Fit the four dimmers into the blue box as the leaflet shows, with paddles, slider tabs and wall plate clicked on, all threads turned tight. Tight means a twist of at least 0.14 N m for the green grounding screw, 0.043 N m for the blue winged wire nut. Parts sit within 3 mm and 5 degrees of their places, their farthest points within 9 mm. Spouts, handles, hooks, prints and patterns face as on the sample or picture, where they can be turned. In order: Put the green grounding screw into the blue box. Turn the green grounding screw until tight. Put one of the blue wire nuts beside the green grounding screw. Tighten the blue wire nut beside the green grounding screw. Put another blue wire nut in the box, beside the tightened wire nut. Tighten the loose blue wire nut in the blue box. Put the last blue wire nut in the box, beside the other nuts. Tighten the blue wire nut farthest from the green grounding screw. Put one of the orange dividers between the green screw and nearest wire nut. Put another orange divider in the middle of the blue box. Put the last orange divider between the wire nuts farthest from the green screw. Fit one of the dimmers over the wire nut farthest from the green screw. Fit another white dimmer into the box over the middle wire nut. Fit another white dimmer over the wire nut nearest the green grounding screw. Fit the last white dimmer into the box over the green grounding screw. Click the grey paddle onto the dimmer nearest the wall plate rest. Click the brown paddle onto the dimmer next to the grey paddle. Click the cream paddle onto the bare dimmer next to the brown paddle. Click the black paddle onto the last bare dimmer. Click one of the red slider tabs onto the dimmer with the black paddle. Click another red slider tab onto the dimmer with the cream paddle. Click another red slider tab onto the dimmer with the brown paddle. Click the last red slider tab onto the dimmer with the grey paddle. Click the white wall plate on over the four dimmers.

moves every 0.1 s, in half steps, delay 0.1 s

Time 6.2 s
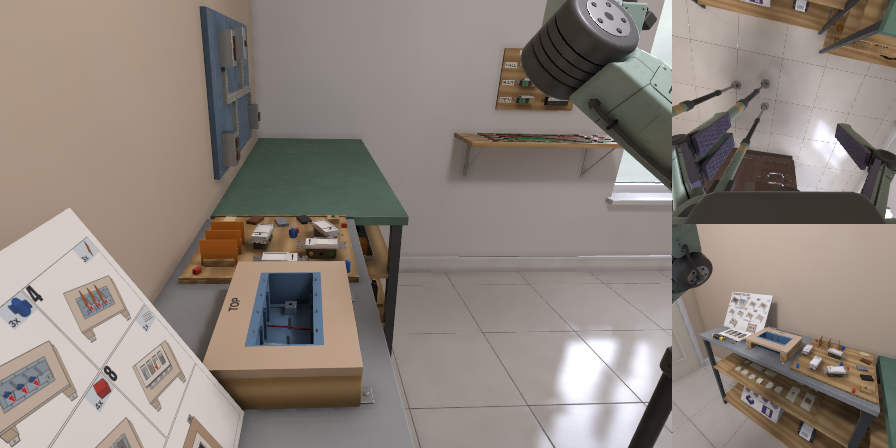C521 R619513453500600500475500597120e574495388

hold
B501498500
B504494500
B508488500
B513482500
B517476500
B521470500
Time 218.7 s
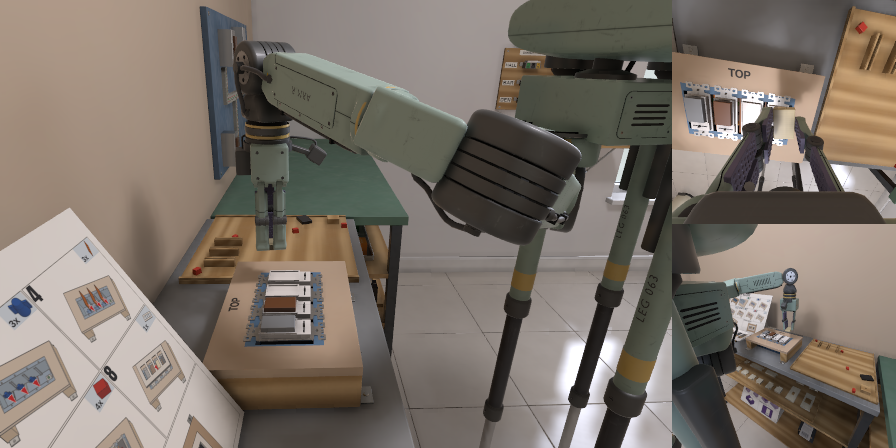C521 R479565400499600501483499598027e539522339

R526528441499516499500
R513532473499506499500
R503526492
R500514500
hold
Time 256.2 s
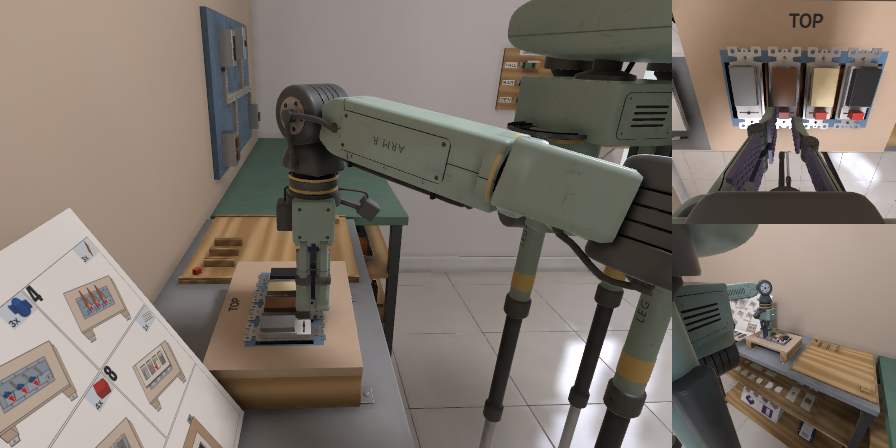C521 R495576379500600500493500600019e568528326

R472468525500488500540
R447472543500480500540
R423482565500472500540
R408490577500464500540
R399498586500460500500
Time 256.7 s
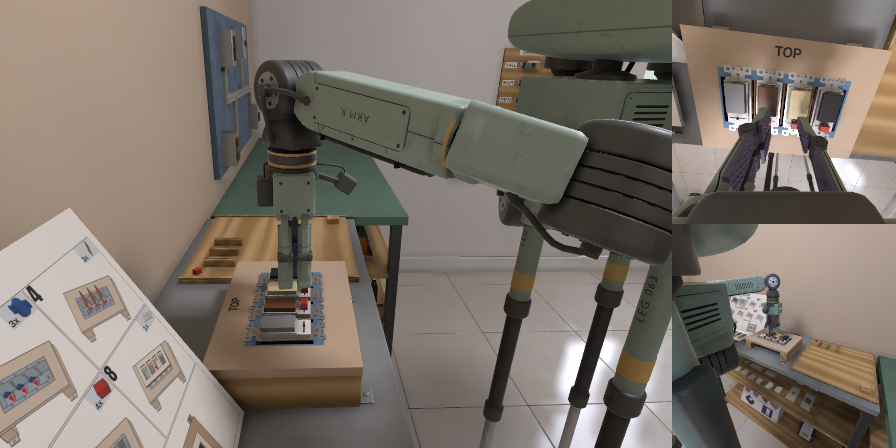C521 R484569389500600500477500597043e550520334

R399506586500458500500
R402512583501458501500
R402516583500458503500
R400524584500458503500
R405534580500460503500
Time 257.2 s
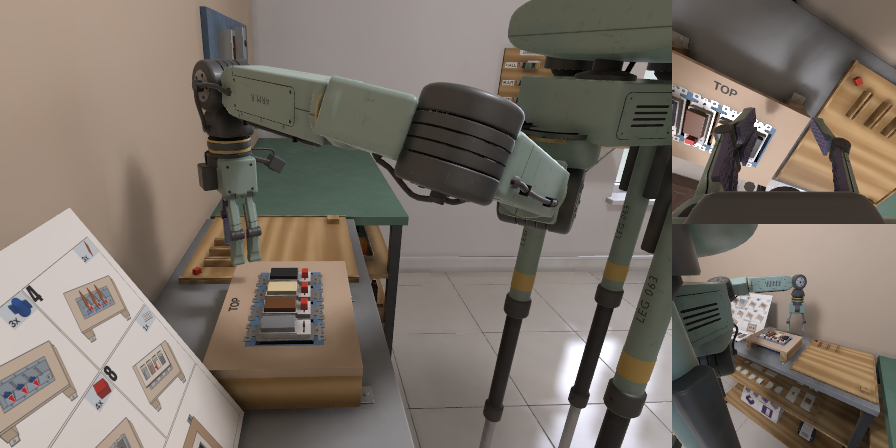C521 R458572411501600500443501582070e523517354

R413548572500464503500
R426560562500470503500
R457558536500482503500
R482550515
R496532501
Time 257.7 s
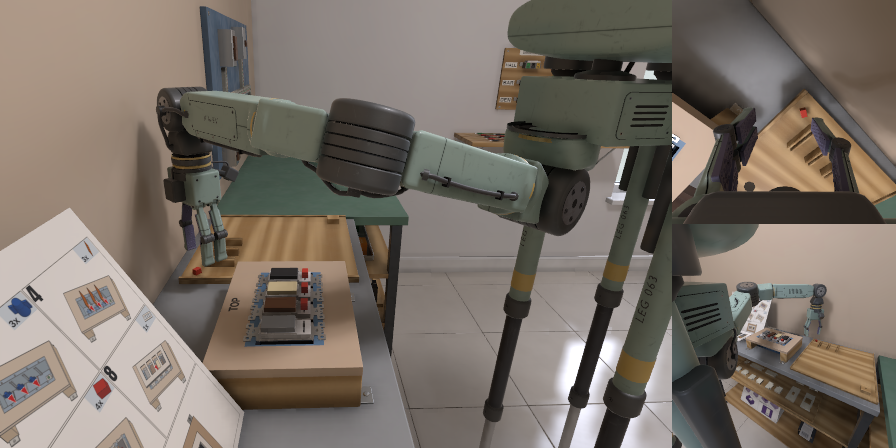C521 R441583425501600500425501566070e510523368

R499518499501500501500
hold
hold
hold
hold
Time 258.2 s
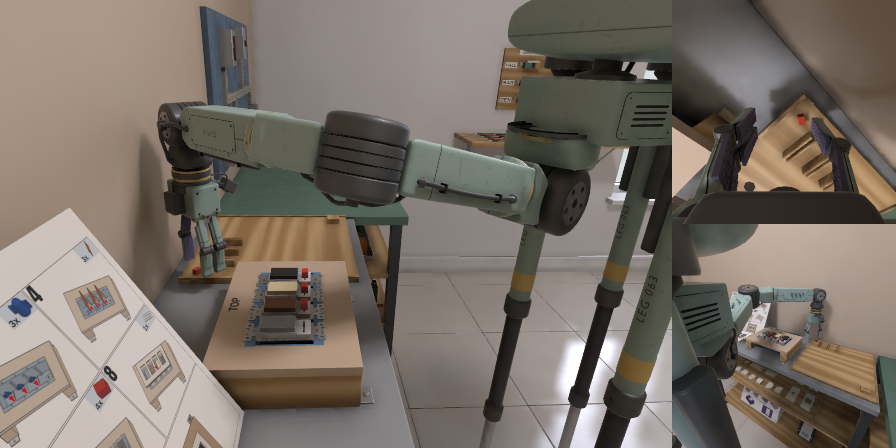C521 R441587426500600500425500566070e510525367

hold
R500504500
R501508501
R501518501
R500524500
R500528500
R500524500
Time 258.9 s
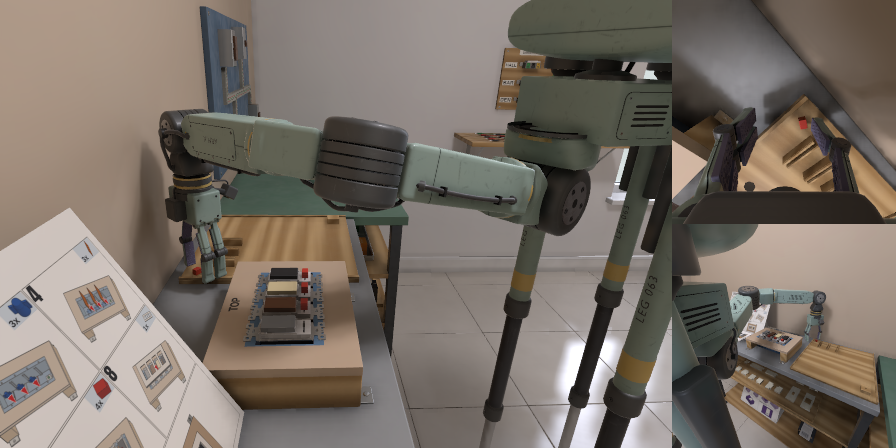C521 R441591426500600500425500566070e509527367

R500516500
hold
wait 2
R503498497
R506498494
R509500492e509488492
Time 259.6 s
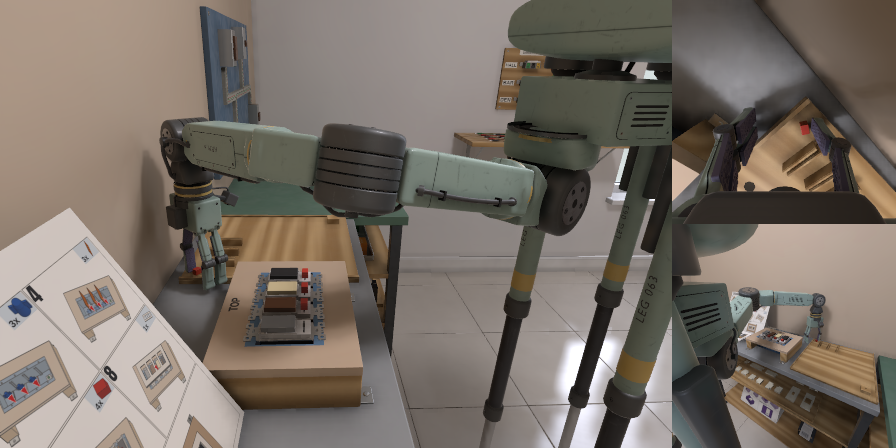C521 R441593426500600500425500566070e509528366

R511500492e509488492
R511500492e509494489
R511500492
hold
hold
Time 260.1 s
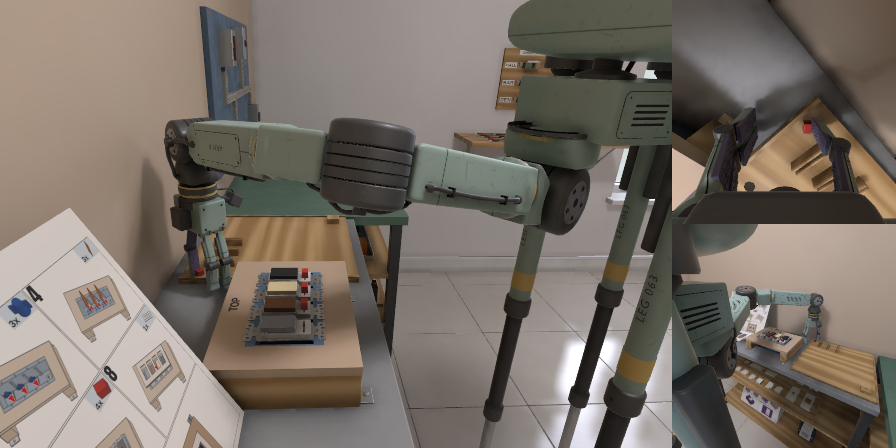C521 R444593423500600500425500566070e512526363

hold
hold
R499496501
R499482501
R499470501500494500500
R501468507500468500500
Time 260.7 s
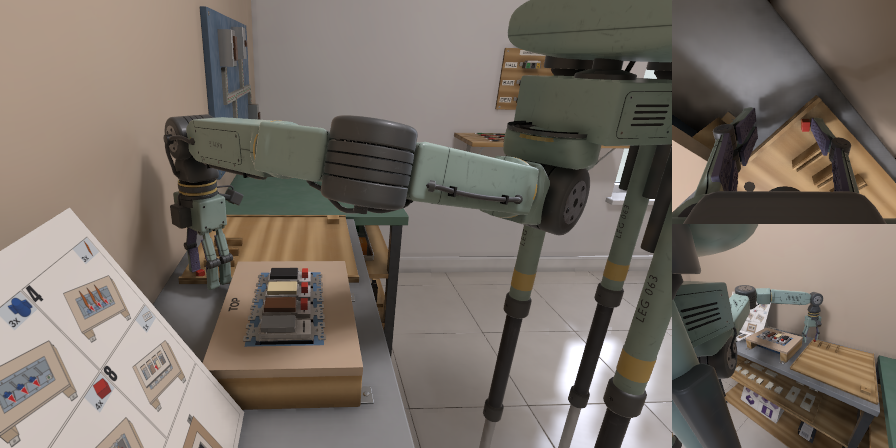C521 R444590423500600500424500565070e512525364

R506474514500438500520
R510482521500416500500
R510488524500406500500
R510492527500400500500
R510496527500404500500e494496511
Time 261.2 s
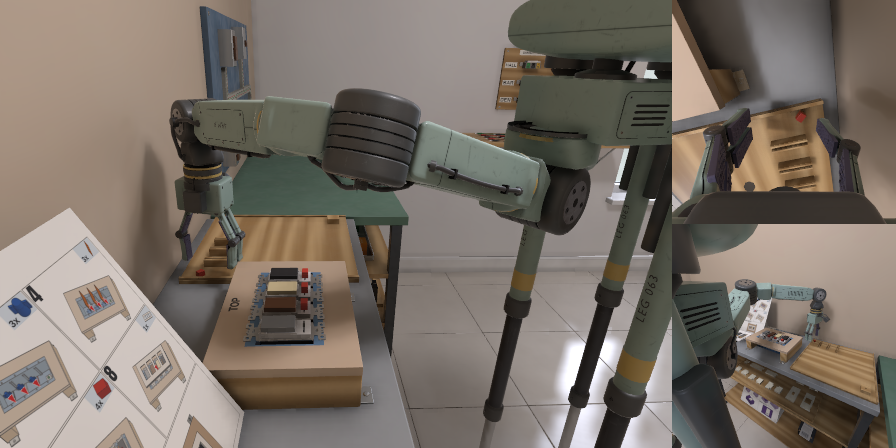C521 R445586428500600500400500508086e512520366

R508506520500434500500e493512504
R504516510500466500500e494516500
R501516504500488500500
R500510500500496500500
hold
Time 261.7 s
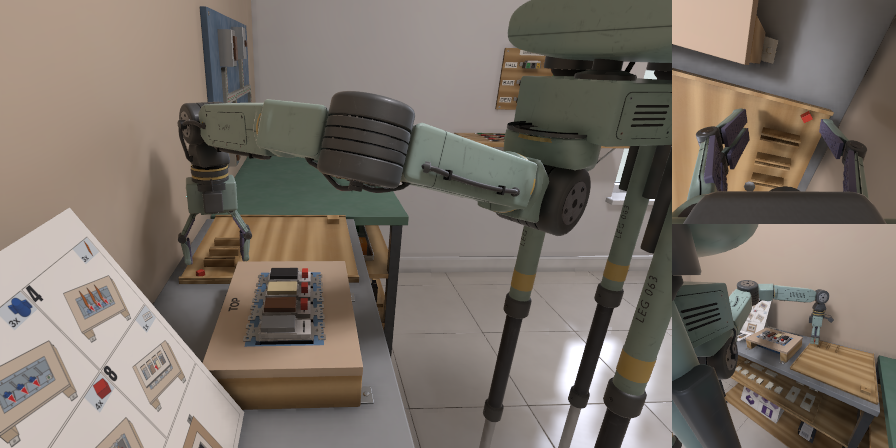C521 R447588431500600500405500467090e511521368

hold
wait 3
R500504500
R503508500
R503514500
R500518500
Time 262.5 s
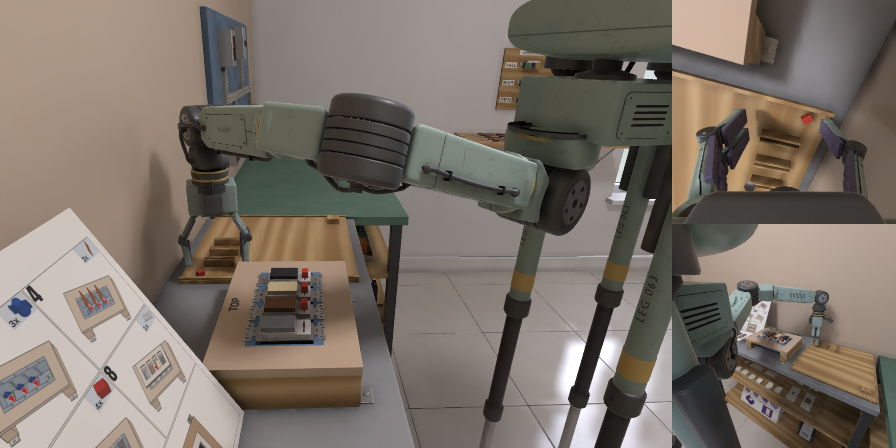C521 R447589431500600500405500467090e511521367

R500520500
R500518500
R500510500
hold
hold
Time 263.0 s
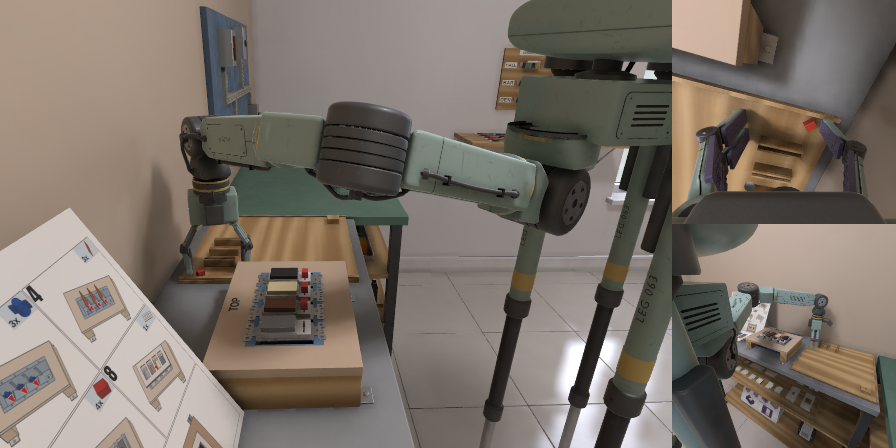C521 R447593431500600500405500467090e510523367

R504500501
R510500504
R517500506
R523500509
R530500510
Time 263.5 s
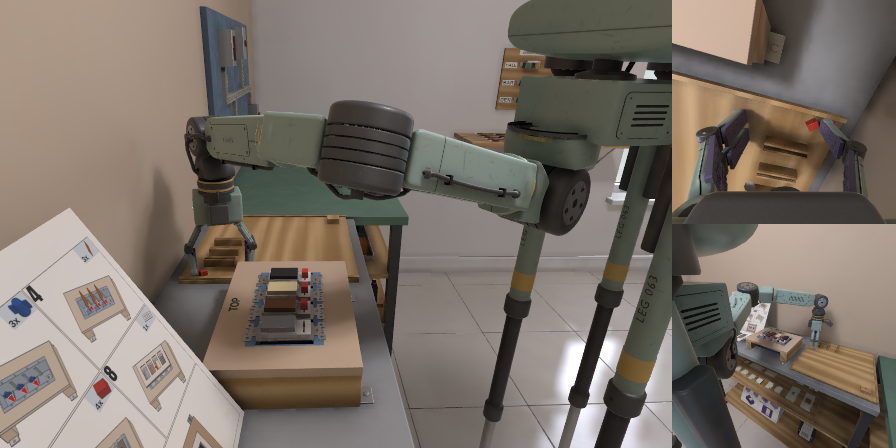C521 R450593432500600500405500467090e511522366

R535500513
R542500514
R547500516
R547500516
R545500514
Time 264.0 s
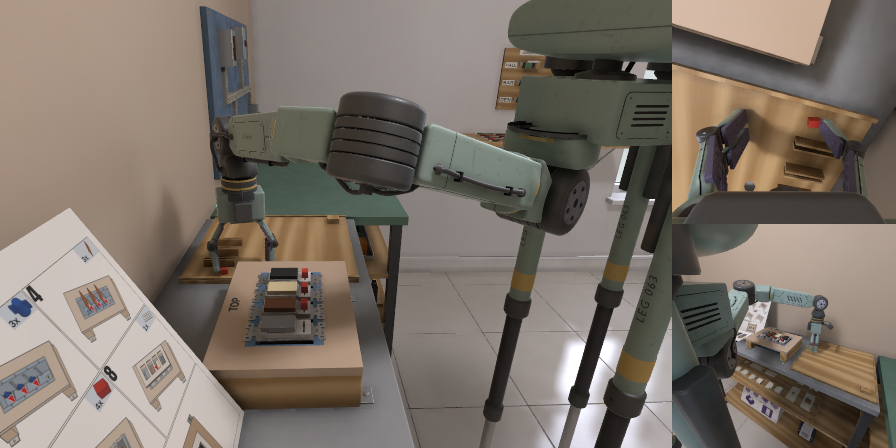C521 R461593436499600500405499467090e514520364

R538500513
R534500512
R527500510
R520500509
R510500504
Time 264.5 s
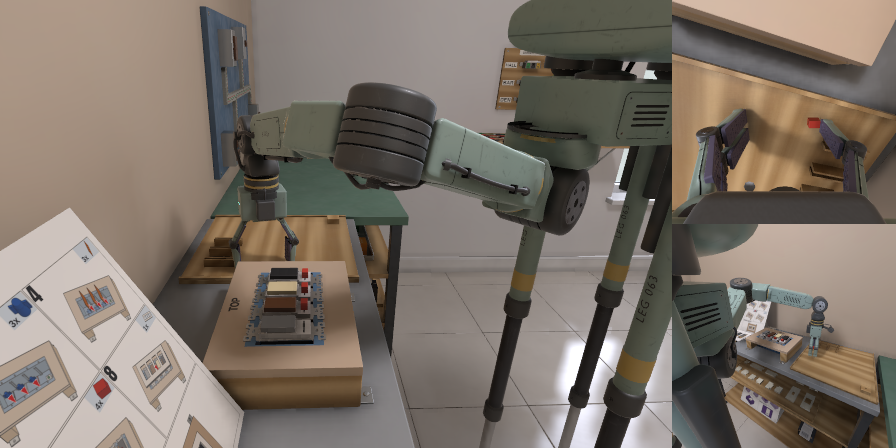C521 R469593439499600500406499467090e515518362

R504500501
hold
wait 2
R499498499
R497494500
R499482501e499510496
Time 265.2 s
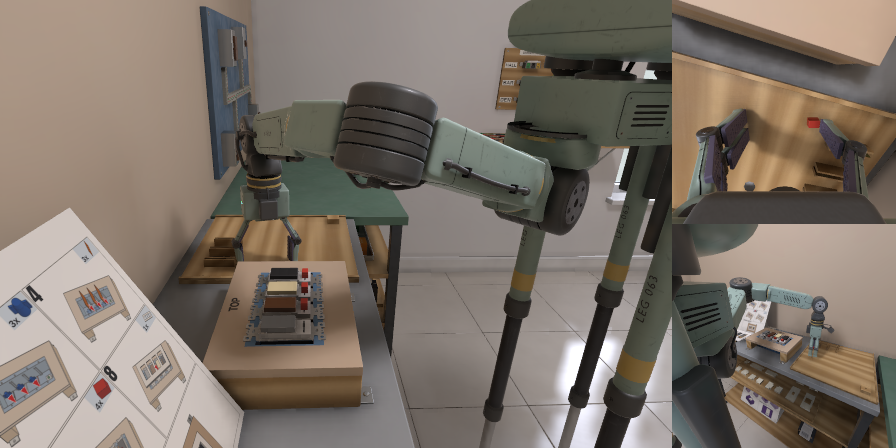C521 R469593439500600500405500467090e515518362

R497470500e497518494
R489464497e497512497
R476462496500500500460
R460460497500500500460
R453464495500500500460
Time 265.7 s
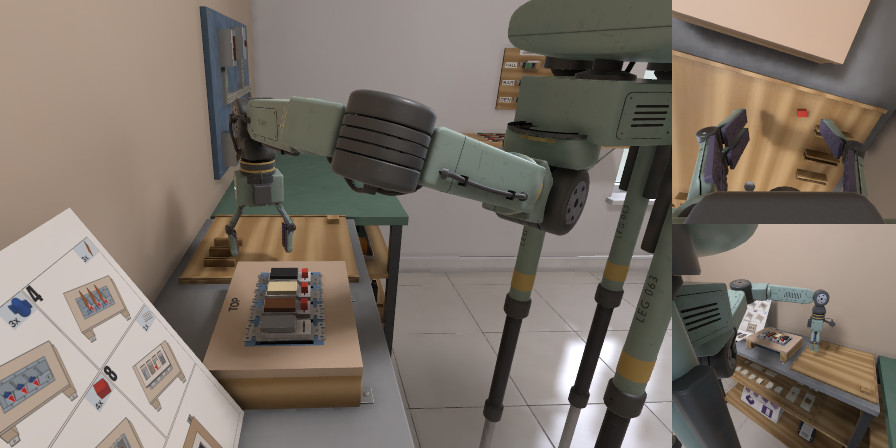C521 R466585438500600500405500467088e515520362

R466486497500500500460
R482506498500500500460
R494514500500500500460
R497510500500500500460
R500506500
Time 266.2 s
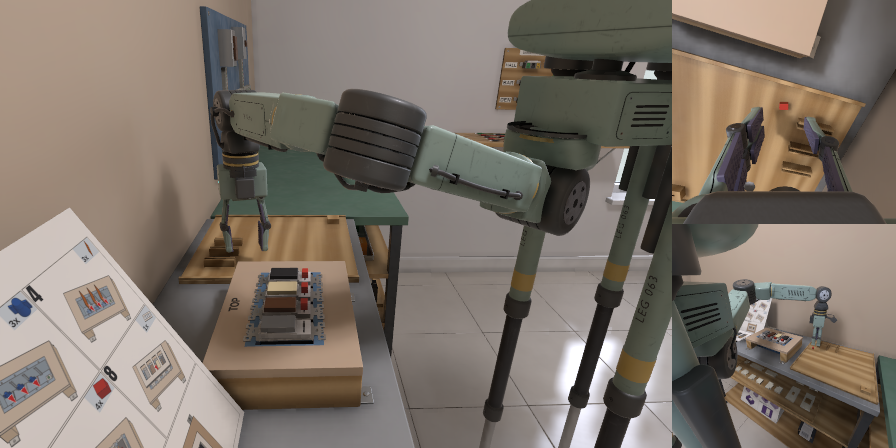C521 R459583438500600500405500467043e513520365

hold
hold
hold
hold
R500504500
R501508501
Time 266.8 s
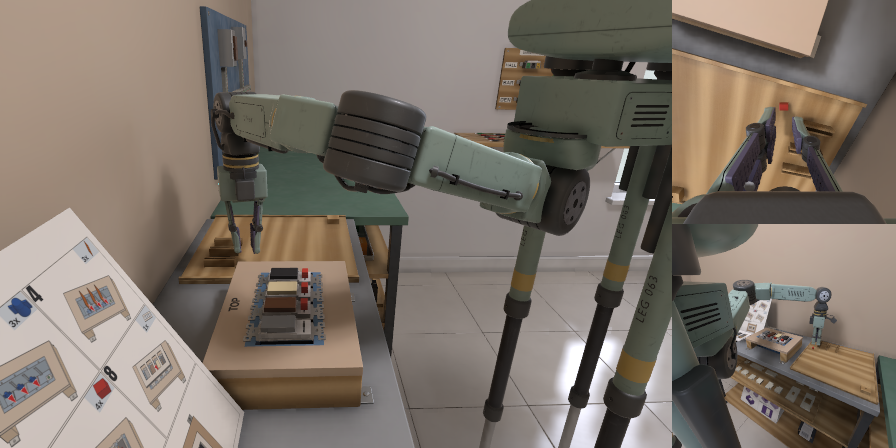C521 R459584438500600500405500467021e513520365

R501518501
R500526500
R500532500
R500530500
R500522500
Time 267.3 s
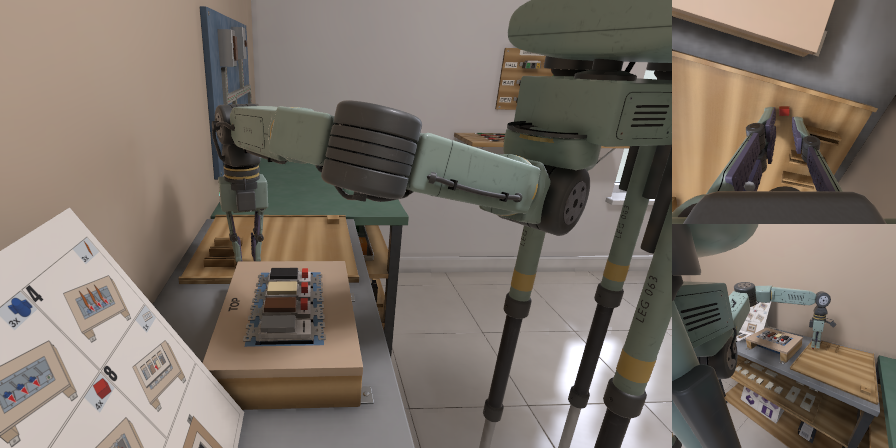C521 R460590438500600500405500467021e512523365

R500512500500498500487
R500506500
R500504500500500500500
hold
hold
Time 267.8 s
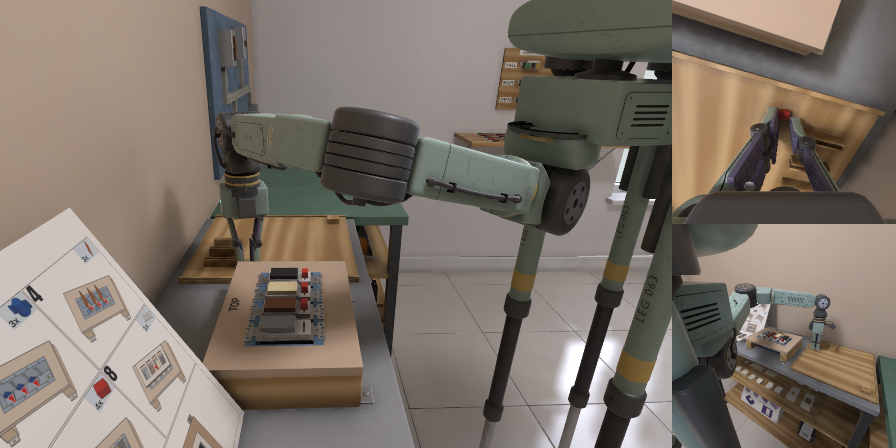C521 R460592438500600500406500467013e512524364

R500482500500500500495
R501460496500504500500
R509438480500522500500
R520426461500542500500
R536428434500560500500
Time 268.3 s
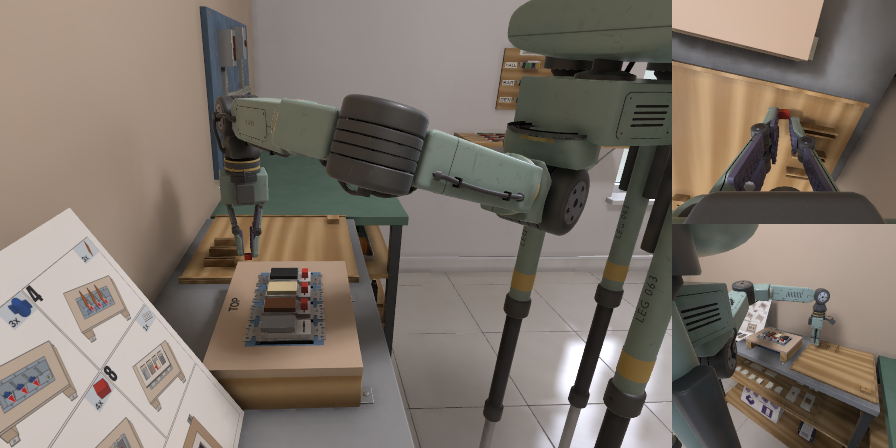C521 R461581434500600500402500481013e515520361

R547438411499572499500
R554450396499582499500
R557460390499586499500
R559468386499588499500
R559474386499588499500
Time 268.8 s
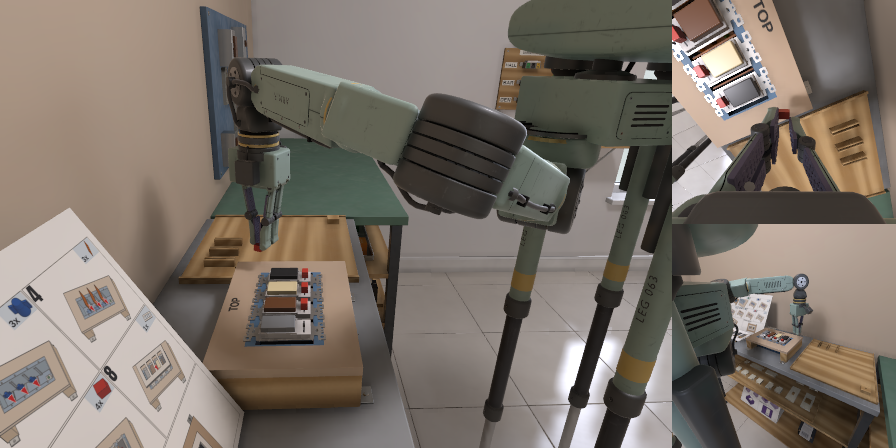C521 R475568409499600500413499550013e535521342

R559480386500588497500e597516438
R560486387499586499500e604504448
R560490387499582499500e612492457
R559496386499578499500e615492465
R553508397499566499500e605496475
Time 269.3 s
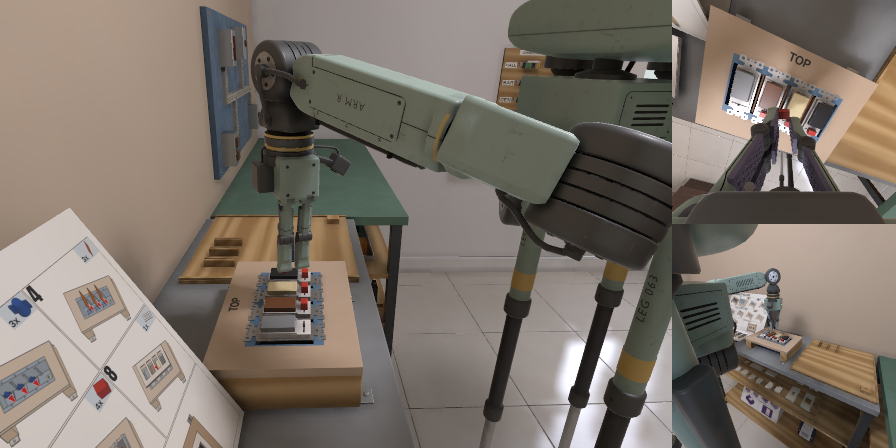C521 R489564383499600500463499593013e556523330

R546518415499552499500e579516481
R527526448499530499500
R510530476
R501524496
R500514500
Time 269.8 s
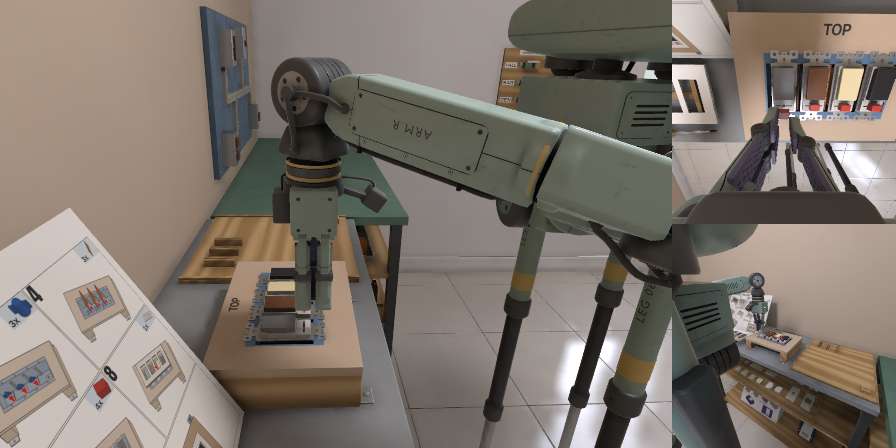C521 R496570368500600500493500600013e574527325

hold
hold
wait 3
R500510500
R500520500
R501524501
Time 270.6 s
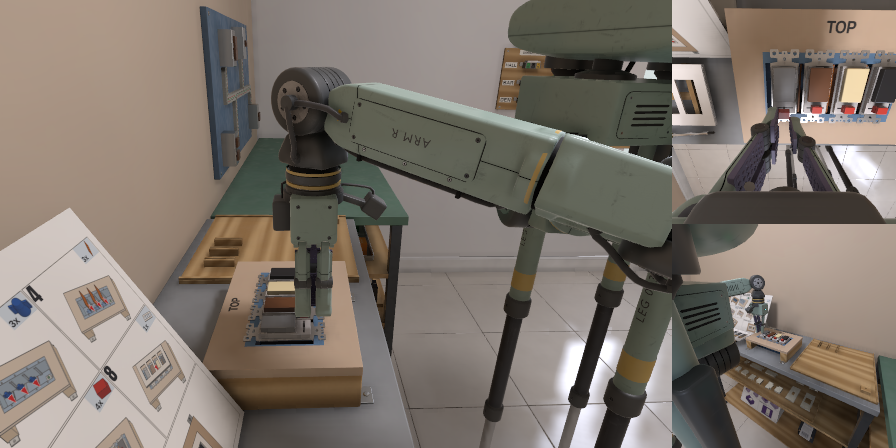C521 R496573368500600500493500600013e574528325

R500520500
R500512500
hold
hold
hold
R500508500
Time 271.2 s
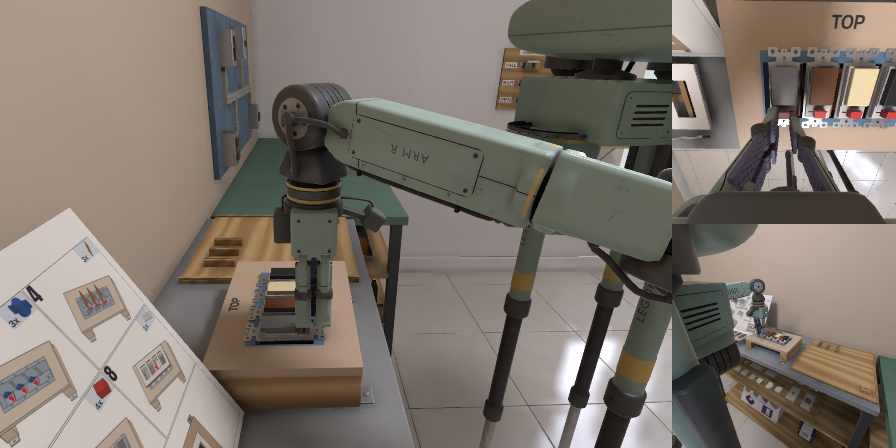C521 R496575368500600500493500600013e574530325

R501516499
R501520499
R500526500
R500526500
R500524500
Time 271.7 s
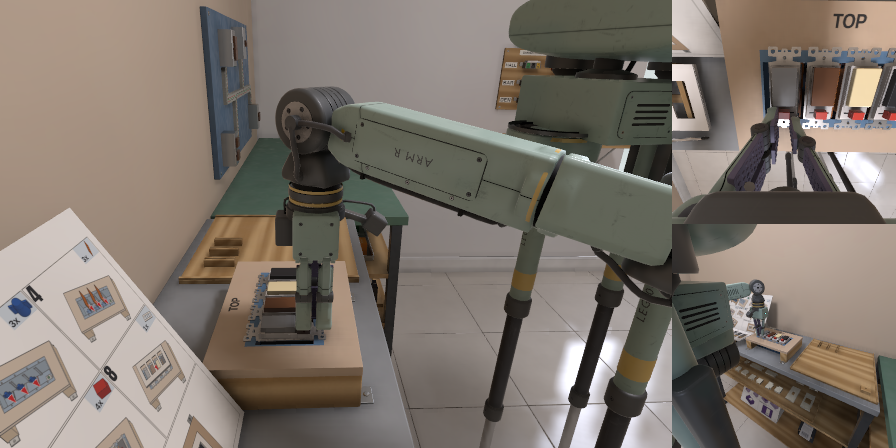C521 R496577368499600500492500600013e575531324

hold
hold
R500512500
R500502500501500496510
R500500500500500497506
hold
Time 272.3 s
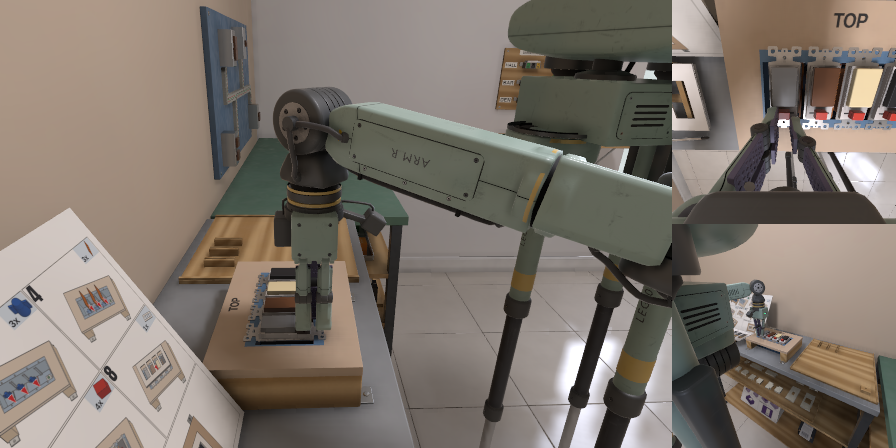C521 R496577368500600500492500600016e574531324

hold
R500496500
R500482497500496500500
R500470489500490500540
R502470459500472500540
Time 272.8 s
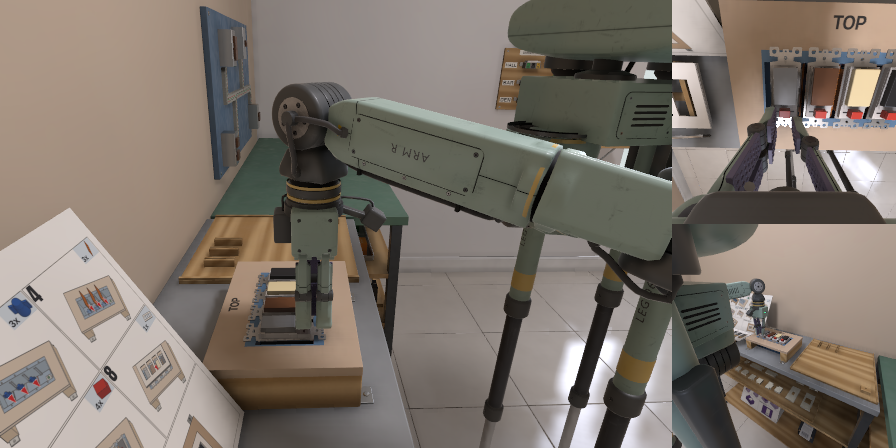C521 R496573367500600499490501599020e575529325

R502480425500450500540
R504494393500426500540
R505506374500410500540
R505516363500400500540
R504524364500398500540
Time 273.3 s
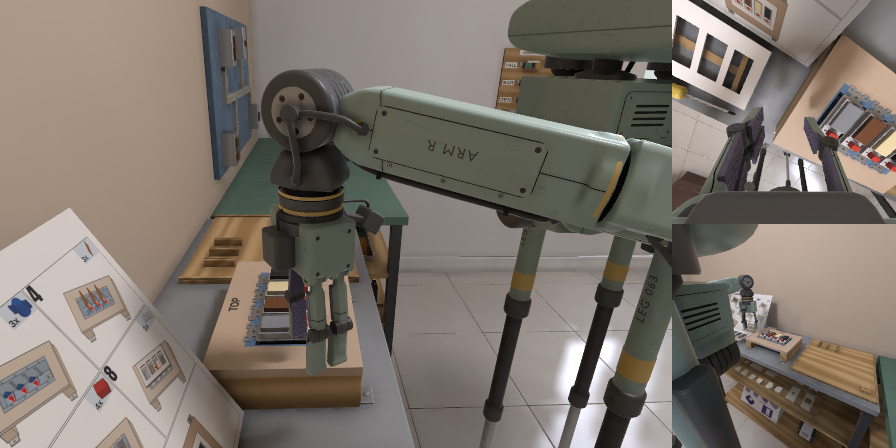C521 R497572340500600500431500573060e585527325

R504532364499398501540
R504536367499402501540e511500500
R504542378497412500540
R502546397497426500533
R500546435497456500500
